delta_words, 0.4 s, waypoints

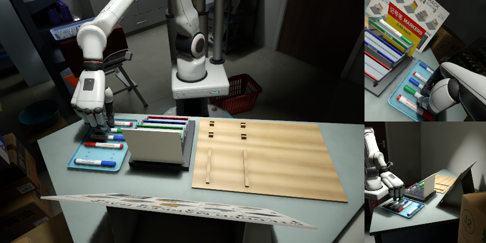R -301 548 582, 1 100 4, -14 4 -99, 4, tips 21 49 176, 23 85 178, 9 62 105, -14 57 94, -30 56 84. Base. Camera 593, -5 69 72, 100 7 0

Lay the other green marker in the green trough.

R down 21 away 1 tipaway 0 close 1t500500500i500500500m500500500r500500500l500500500 B500500500
